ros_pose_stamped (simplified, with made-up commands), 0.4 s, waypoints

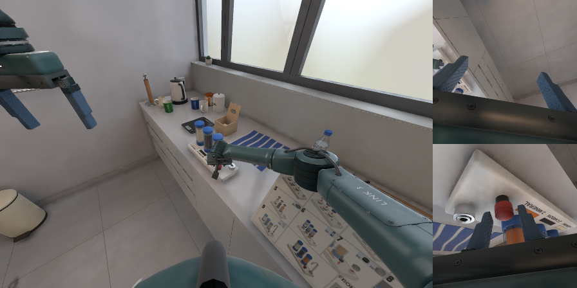R 632 -22 65, 49 -1 -87, 1 100 0, 41. L 380 316 454, 0 0 -100, 0 100 0, 110. Base. Camera 116 -1 601, 79 -1 -62, -1 -100 0
right_pose: {position: {x: 0.6324, y: -0.0221, z: 0.0645}, orientation: {x: 0.003, y: 0.967, z: -0.002, w: 0.255}}
right_gripper: {position: 0.0406}
left_pose: {position: {x: 0.3797, y: 0.3160, z: 0.4544}, orientation: {x: 0.000, y: 1.000, z: 0.000, w: 0.000}}
left_gripper: {position: 0.1100}
base: {forward: 0.0000, left: 0.0000, turn_left: 0.000}

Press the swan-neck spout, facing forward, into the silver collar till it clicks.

right_pose: {position: {x: 0.6110, y: -0.0934, z: 0.1460}, orientation: {x: 0.058, y: 0.973, z: -0.016, w: 0.222}}
base: {forward: -0.0001, left: 0.0000, turn_left: 0.000}
